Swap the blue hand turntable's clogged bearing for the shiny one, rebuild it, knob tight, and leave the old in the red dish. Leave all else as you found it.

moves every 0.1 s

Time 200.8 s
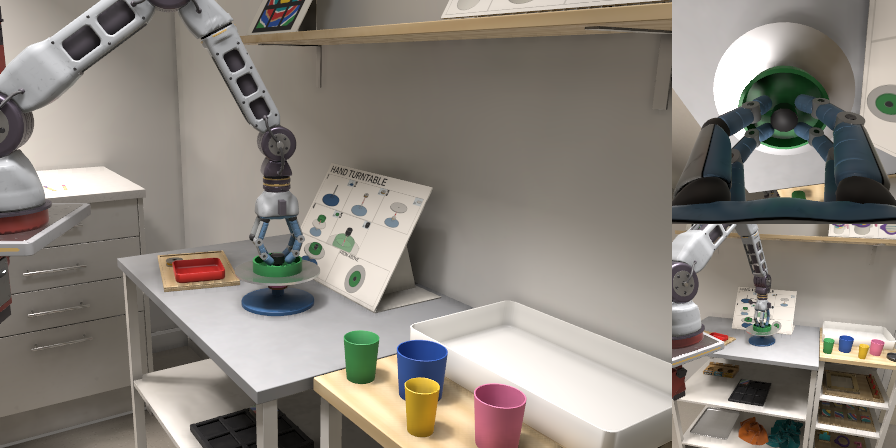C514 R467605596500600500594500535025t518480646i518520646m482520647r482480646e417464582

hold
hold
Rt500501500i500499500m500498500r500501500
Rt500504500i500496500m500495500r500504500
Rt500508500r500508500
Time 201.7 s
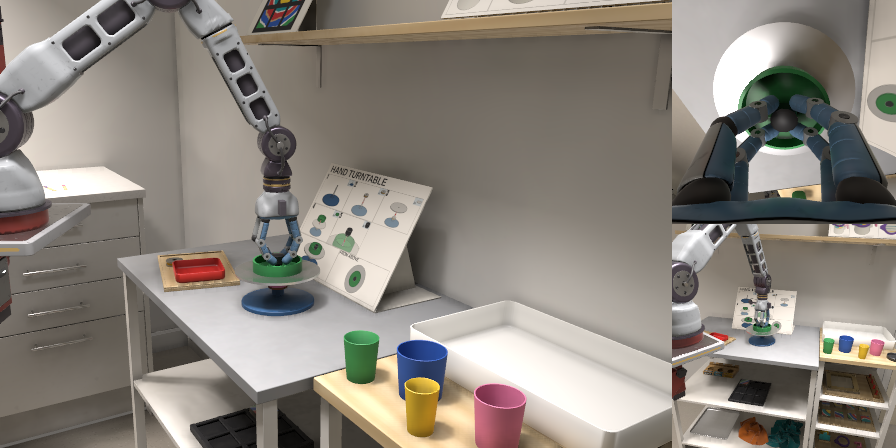C514 R467605596500600500594500535010t518487646i518514646m482513647r482487646e417465582

Ri500498499m500497498r500502499
R500500500500498500500t500500499
R500500500500487500500t500502499i500497499m500495498r500503499
R500500500500472500500
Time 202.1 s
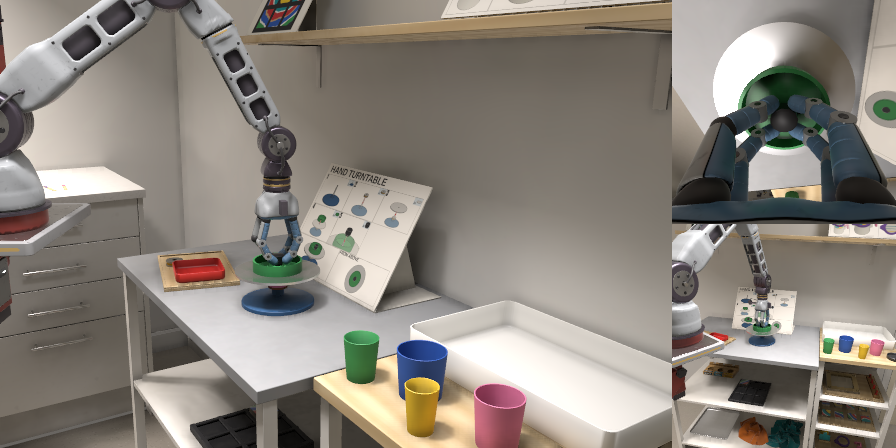C514 R467605596500600500589500545009t519488646i518512646m482512646r482487646e417465582

R500499500500456500500t500502500
R500499500500444500500r500503499
R500499500500438500500m500498500
R500500500500436500500
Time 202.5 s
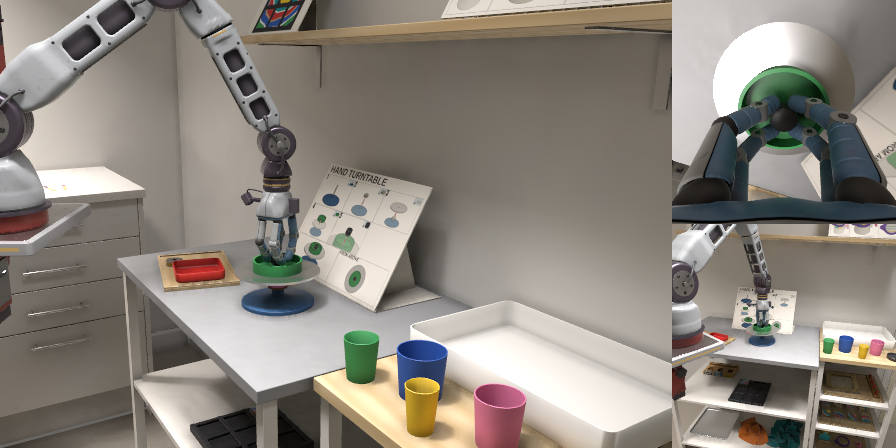C514 R467605596500600500533500594008t519489646i518513646m482511646r482487646e417464582

R500500500500436500500
R500500500500436500500
R500499500500437500500
R500499500500437500500
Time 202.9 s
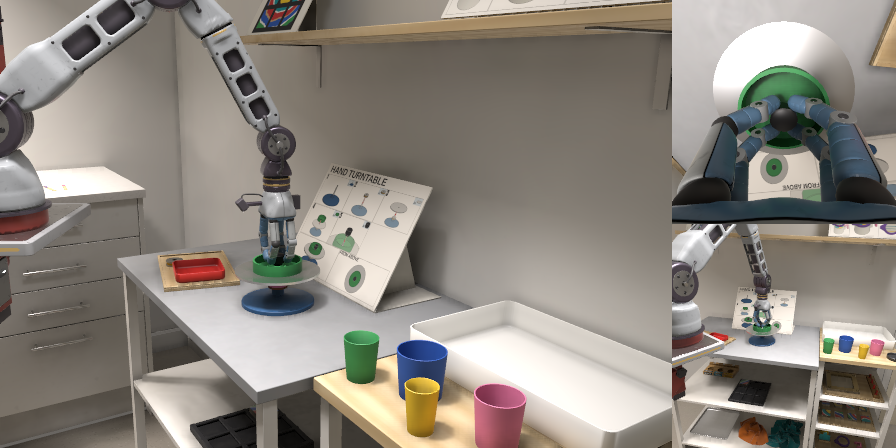C514 R467605596500600500448500586008t519489646i518513646m482511646r482487646e417464582

R500500500500436500500
R500500500500436500500
R500500500500436500500
R500499500500441500500
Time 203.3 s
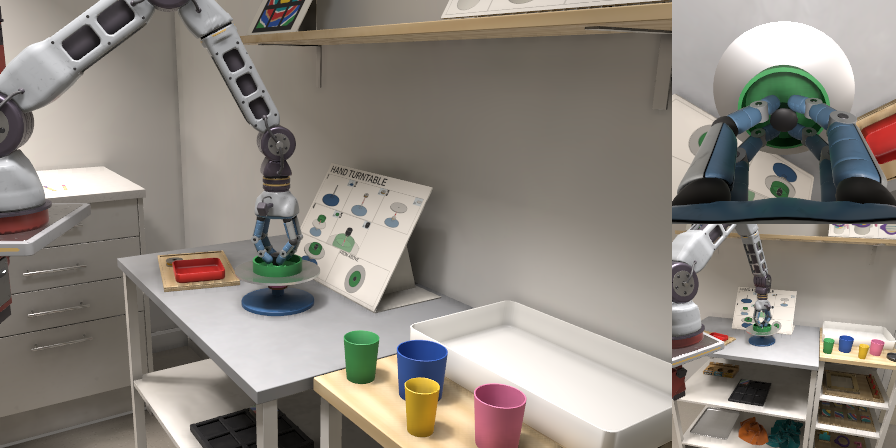C514 R467605596500600500401500515008t519488646i518512646m482511646r482488646e416464582

R500497500500461500500
R500495500500483500500
R500491500
R500489500
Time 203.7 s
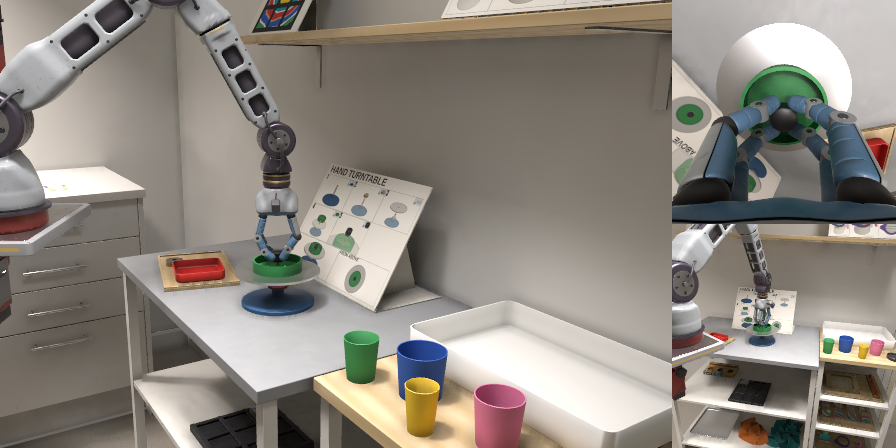C514 R467603596500600500400500490008t519488646i518512646m482511646r482488646e416463581

R500491500
hold
hold
hold
R495493500500511500500
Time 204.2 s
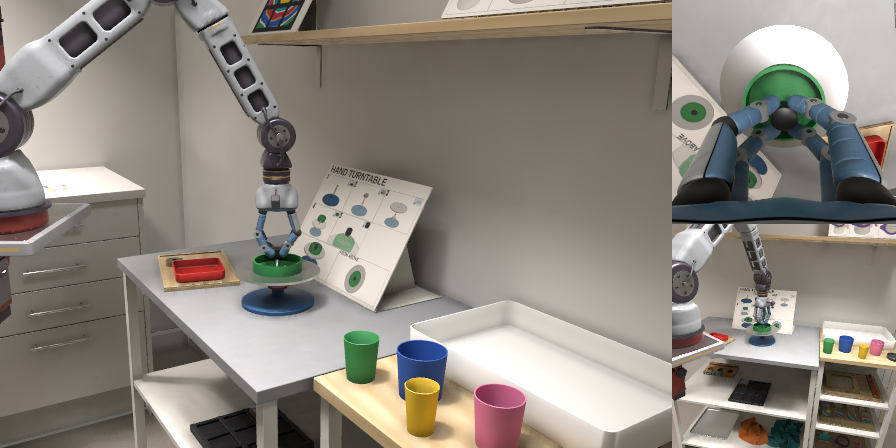C514 R467601596500600500400500490008t519488646i518512646m482511646r482488646e414462581

R487487500499522500500
R471486501499535500500
R456492502500544500500
R444496501500552500500
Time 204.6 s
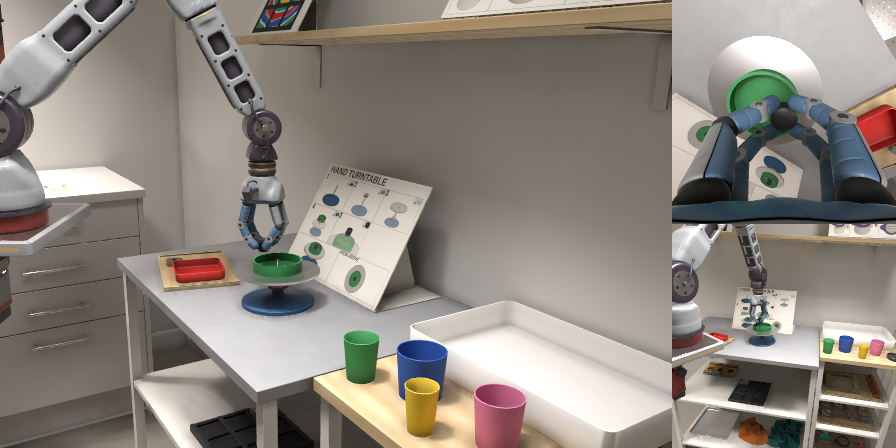C514 R457597596500600500406500533008t519488646i518512646m482511646r482488646e408455581

R439498501500556500500
R437503502500557500500
R440510502500558500500m500497499r500501500
R455529501500557501500
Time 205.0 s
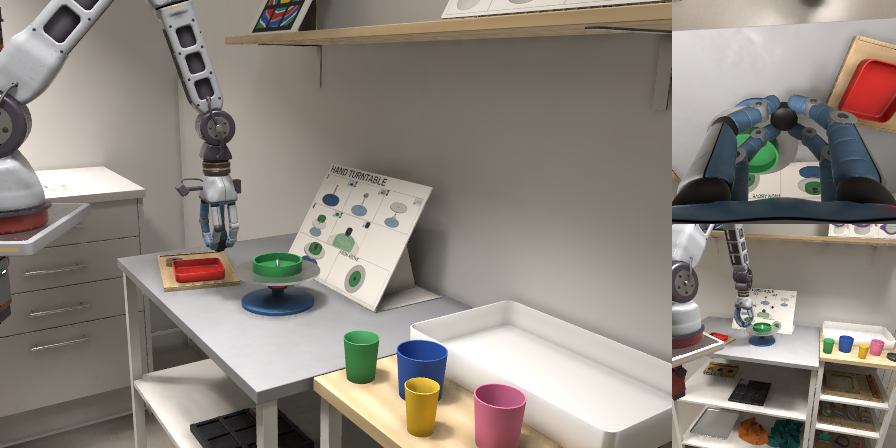C514 R432598596501600499456501590008t519488646i518512646m482511646r482488646e399448584

R472546500500556501500
R487556500500553501500
R494552500500549500500
R499542500500536500500
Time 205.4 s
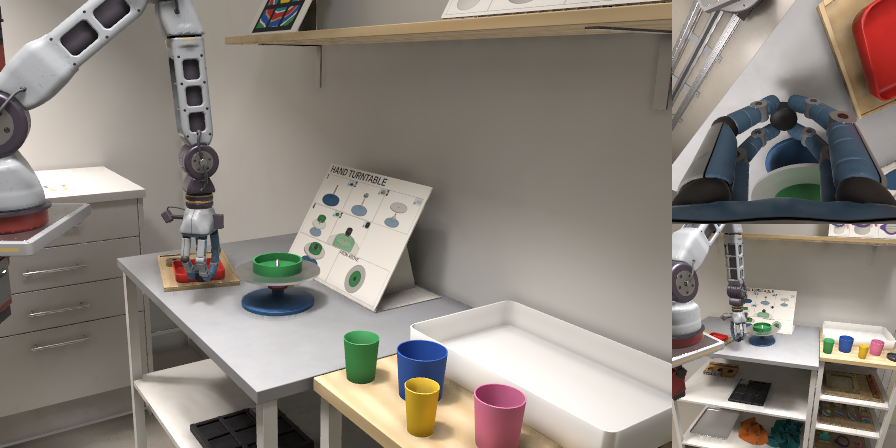C514 R425618596499600499528501596008t519488646i518512646m482511646r482487646e411462590

R500530500500523500500
R500520499500511499500
R500514499
R500508499
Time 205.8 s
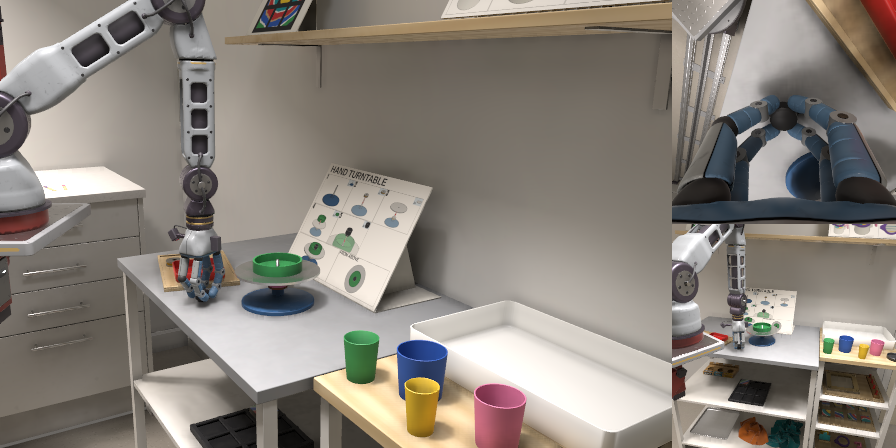C514 R425628596500600500548500588008t519488646i518512646m482511646r482487646e418471593

hold
hold
Ri500499499m500498499
R500501500t500501500i500499500m500499500r500501500
Rt500499500i500501500m500501500r500499500
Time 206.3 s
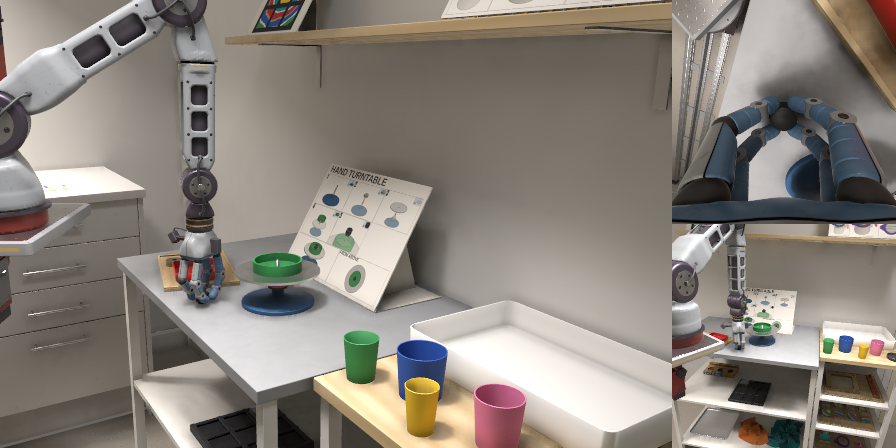C514 R425628596500600500547500588008t519488646i518512646m482511646r482487646e418472593

hold
Rt500499500i500501500m500501500r500499500
Rt500498500i500502500m500502500r500498500
Rt500496500i500504500m500504500r500496500
R500499500t500492500i500507500m500509500r500493500
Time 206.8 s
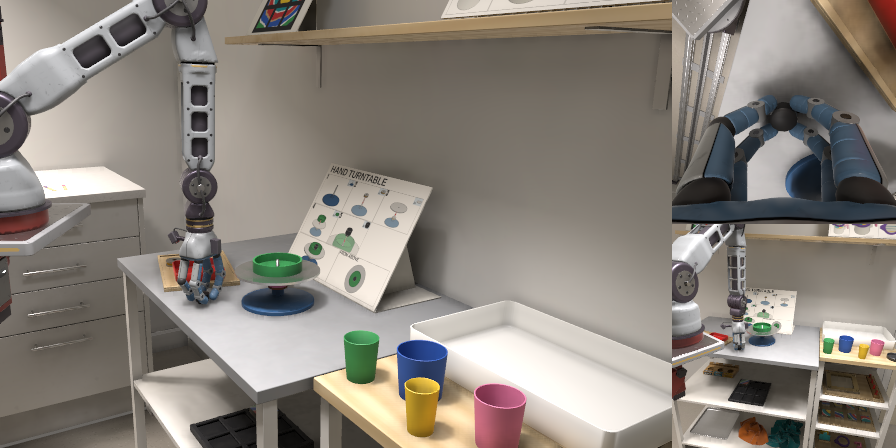C514 R425628596500600500547500588015t519484646i518516646m482514646r482484646e418472593

R500488501t500490500i500510500m500511500r500490500
R500476500500501501500t500490500i500512501m500512500r500489500
R499463497500504503500t500490500i500512501m500512500r500488500
R496457492500509507500t500490500i500512500m500512500r500488500
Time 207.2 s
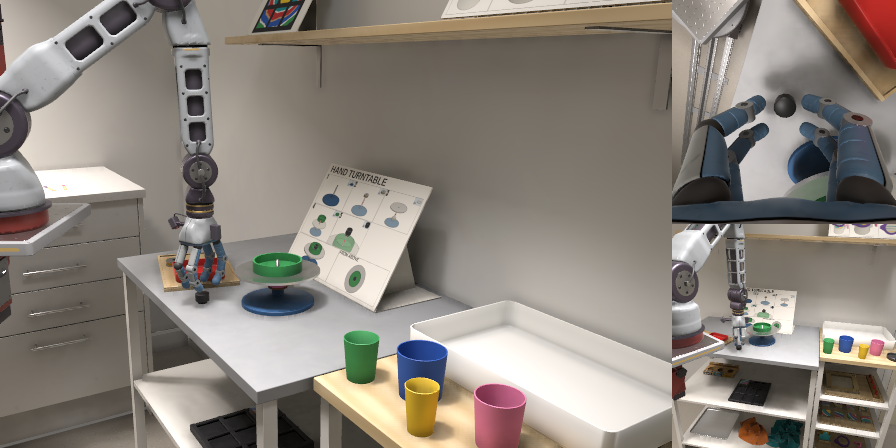C514 R424618595497600500550501586042t519471646i518529647m482529646r482471646e413464590

R492452486503515511500t500489500i500512500m500512500r500488500
R490452480508520515500t500489500i500512500m500511500r500489500
R496455472516527517500t500489500i500512500m500511500r500489500
R506461467522533517500t500489500i500512500m500511500r500489500
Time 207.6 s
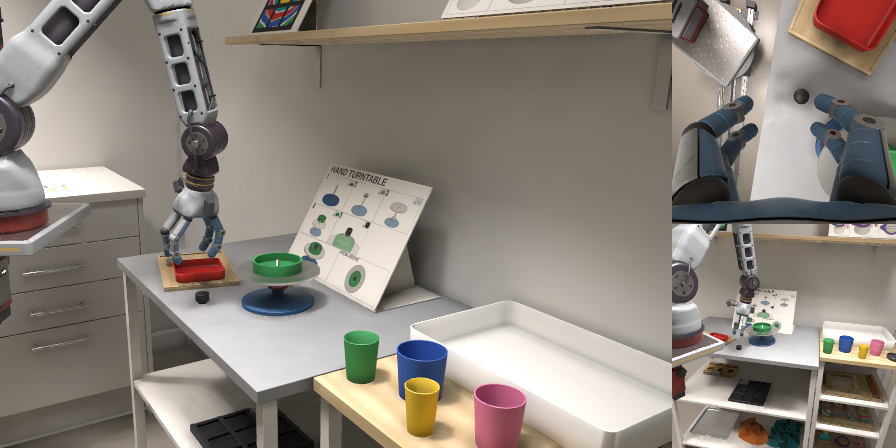C514 R421599587480596518574503567071t519457647i518544647m482542646r482457647e404450574

R520474465529536516500t500489500i500512500m500512500r500488500
R530486466533536513500t500489500i500511500m500512500r500488500
R538499465538537509500t500489500i500511500m500512500r500488500
R541507466543538504500t500489500i500511500m500511500r500489500
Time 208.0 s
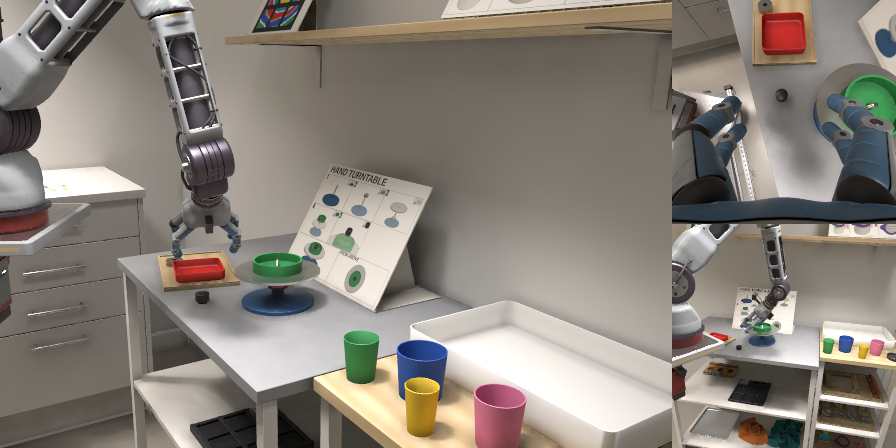C514 R434593575487573568597497523100t519442647i518558647m482557647r482442647e411456544

R538520472544537500500t500488500i500511500m500511500r500489500
R531531481541534497500t500490500i500511500m500511500r500489500
R522538491537533496500t500493501i500510500m500511500r500489500
R512539499533533495500t500493500
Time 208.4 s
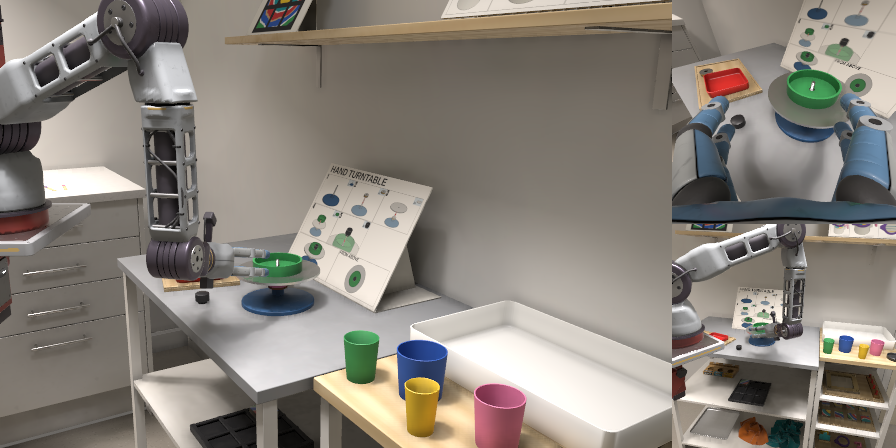C514 R447603569526526593596495474126t519429647i518573647m482572647r482427647e423488516

R504535504527532495500i500503500
R501529506520529494500m500501500
R500520504513523495500
R499511503
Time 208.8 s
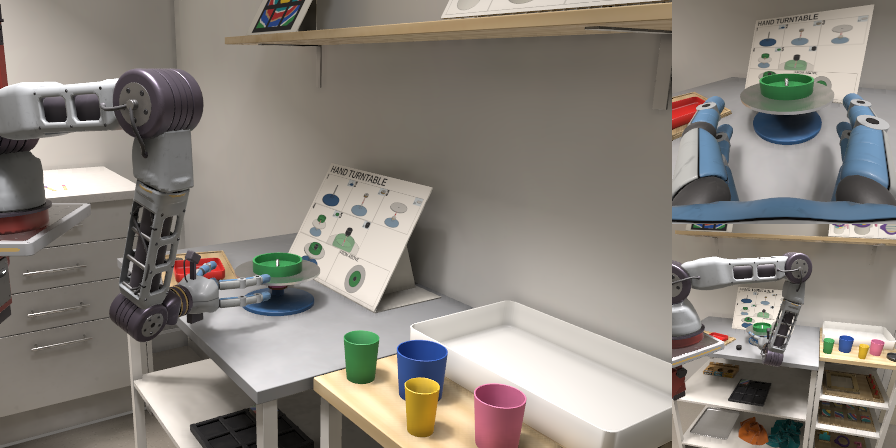C514 R449612570558501581581499442126t519425647i518574647m482574647r482426647e429518510

hold
R499501501501501500500
hold
hold
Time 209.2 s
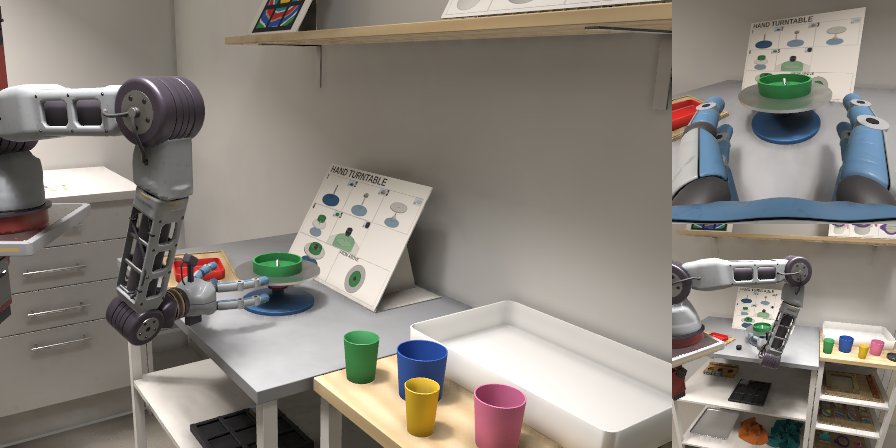C514 R449613570560500580580500440126t519425647i518574647m482574647r482426647e430521510

R504501504
R508501508
R511500511499499499500
R512500513
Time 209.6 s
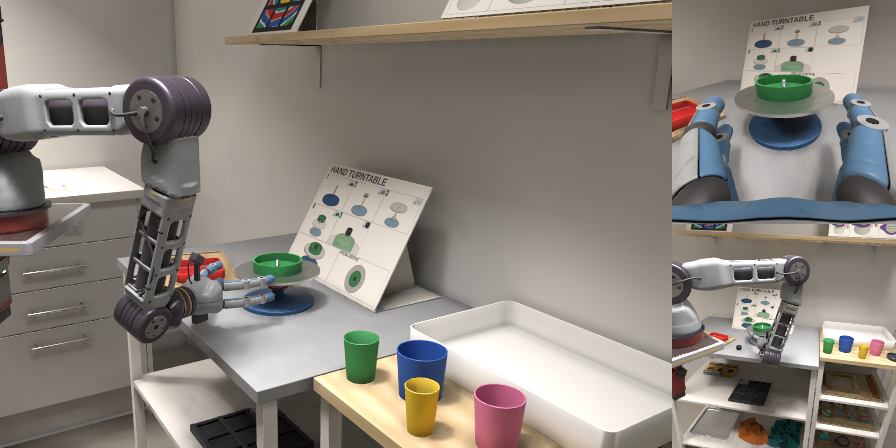C514 R452613573559500581581499441126t519425647i518574647m482574647r482426647e432521514

R516500520
R521501528
R525500533
R526500534
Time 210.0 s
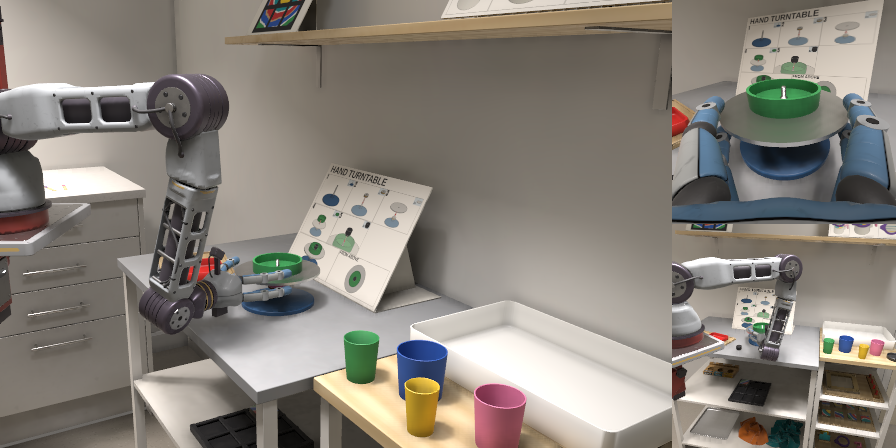C514 R460613585559500581581499441126t519425647i518574647m482574647r482426647e437520527

R522500529
R516500521
R511500514
R508500510
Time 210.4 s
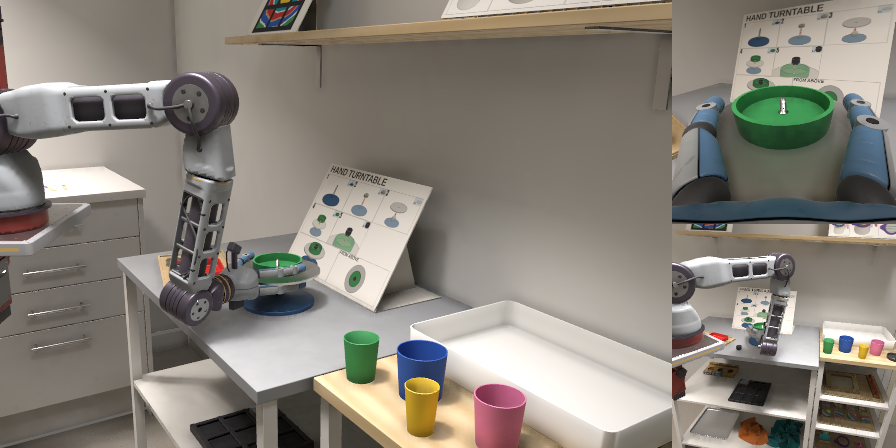C514 R466613593559500581581499441126t519425647i518574647m482574647r482426647e440519540

R504501506
hold
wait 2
R500499500
R500498500
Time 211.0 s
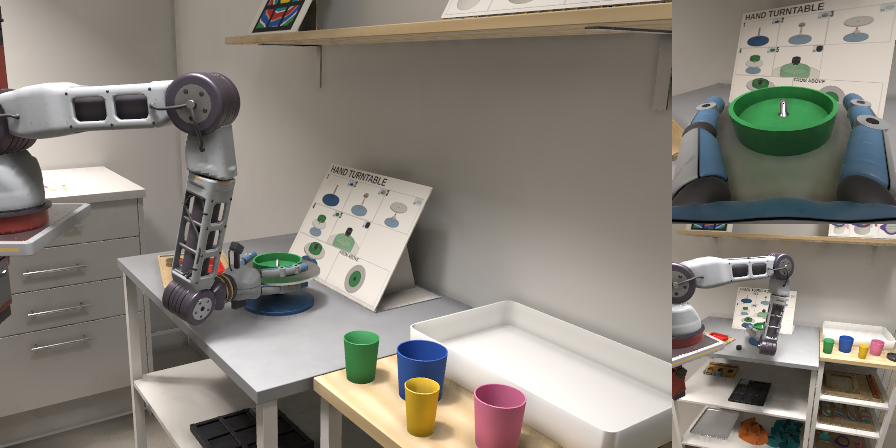C514 R467613594559500581581499441126t519425647i518574647m482574647r482426647e441519542

hold
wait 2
Rm500498500r500500499
Rm500486504r500513504
Rm500483505r500517505
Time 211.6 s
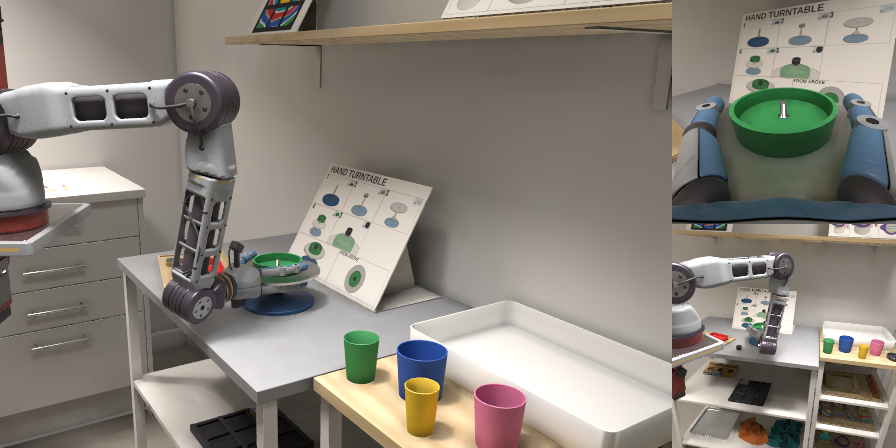C514 R467612594559500581581499441126t519425647i518574647m482570648r482429647e441519542

Rm500483504r500517504
Rm500482503r500518503
Rm500482502r500518502
Rm500482501r500518501
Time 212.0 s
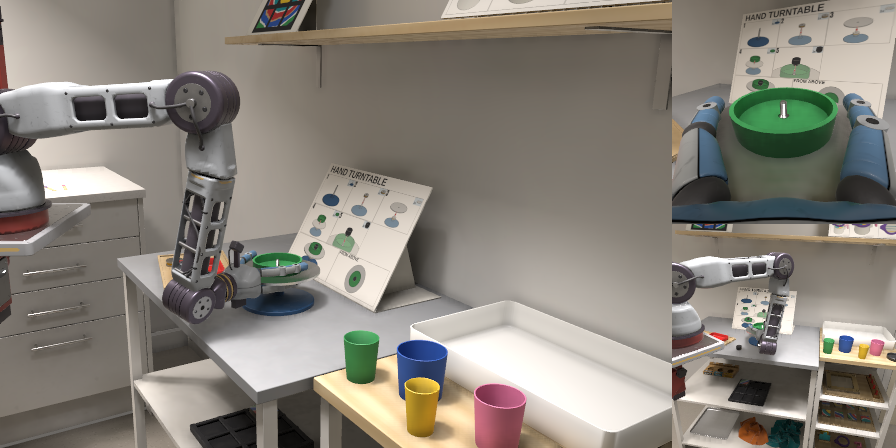C514 R467612594559500581581499441126t519426647i518574647m482547653r482452653e441519542

Rm500483500r500518500
Rm500483499r500517499
Rm500483498r500517498
Rm500483497r500517497
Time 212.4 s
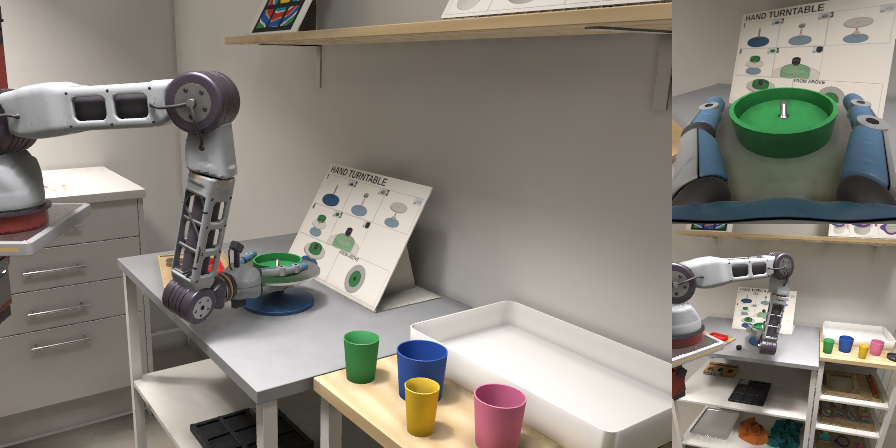C514 R467612594559500581581499441126t519426647i518574647m482531653r482468653e441519542

Rm500483497r500517497
hold
R500496500
R500488500
R500480500
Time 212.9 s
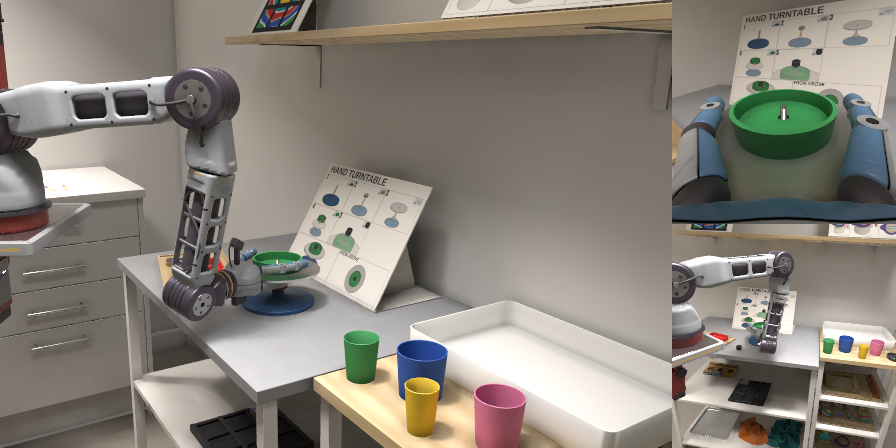C514 R467610594559500581581499441126t519425647i518574647m482530653r482468653e440517542

R500474499
R500471499
R500470500
R498471494
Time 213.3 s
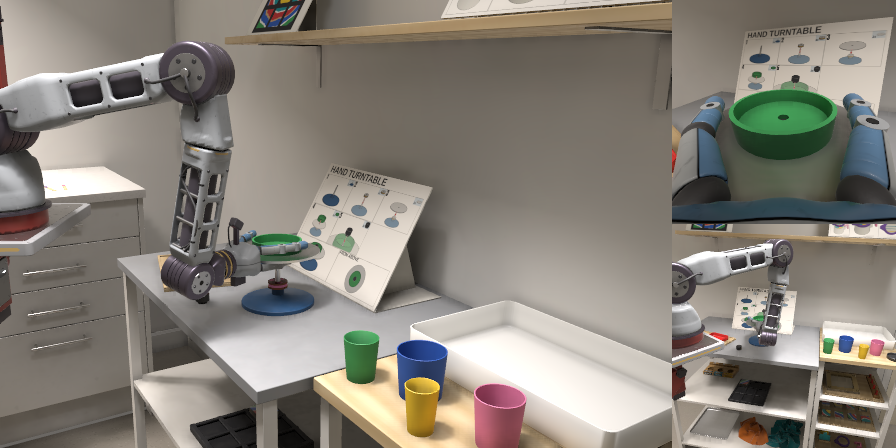C514 R467599594559500581581499441126t519425647i518574647m482530653r482468653e438507542

R494474483
R489480468
R485488458
R483495452
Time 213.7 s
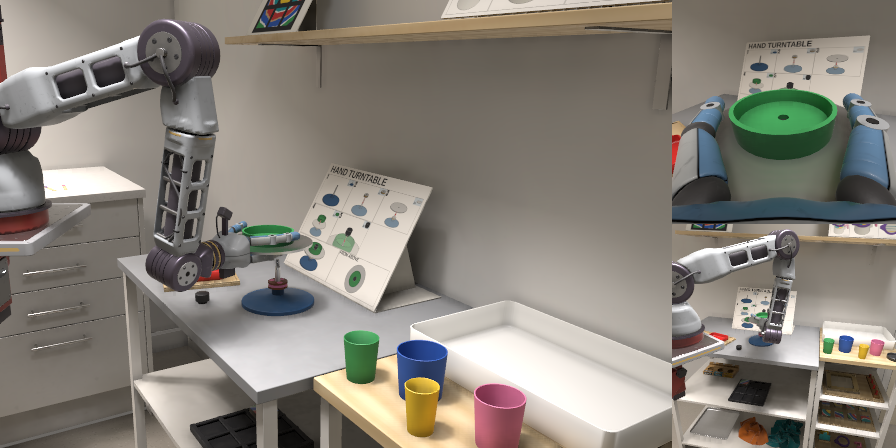C514 R462592581559500580580499441126t519425647i518574647m482530653r482468652e434499531

R482498449
R482499449
R482500449
R483504451
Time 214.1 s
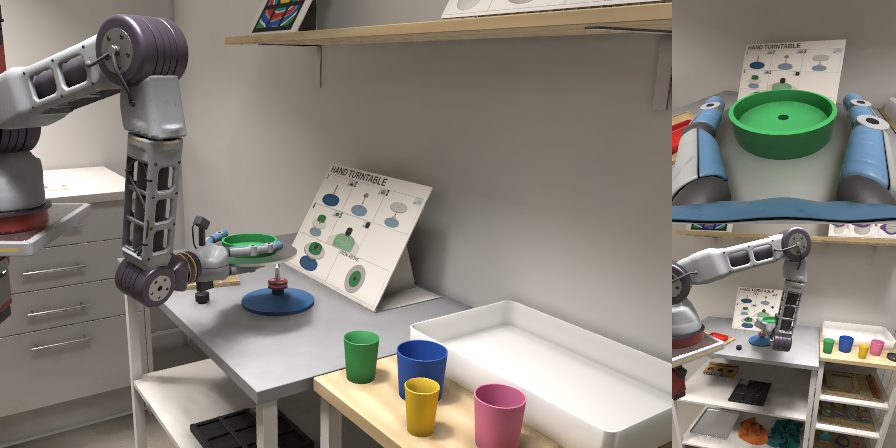C514 R456592560559500580580499441126t519425647i518574647m482530653r482468652e424498509

R483513453
R486525460
R490538471
R494545484
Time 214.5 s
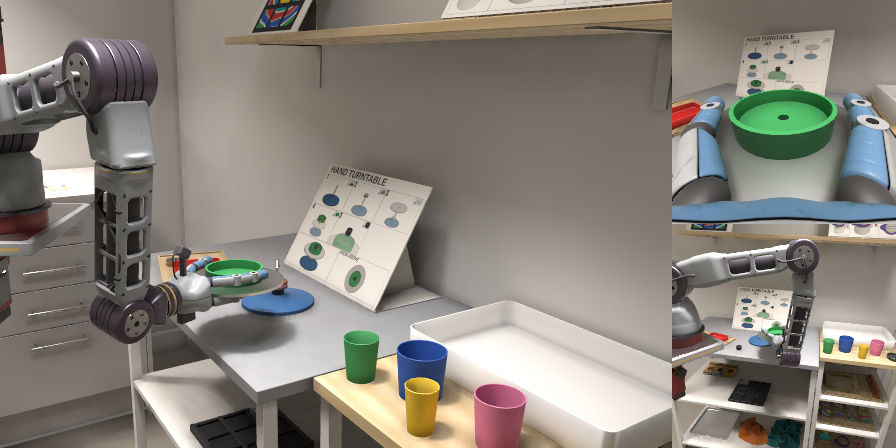C514 R451604546559500581581499441126t519425647i518574647m482530653r482468652e416508494

R497545493
R499538498
R500529500
R500517500
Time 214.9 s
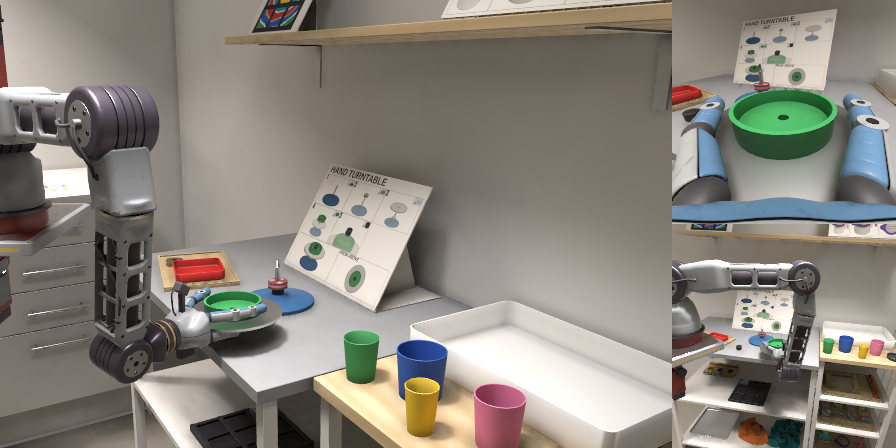C514 R450619545559500581581499441126t519425647i518574647m482530653r482468652e417524491

R500507500
hold
hold
hold
R500505501
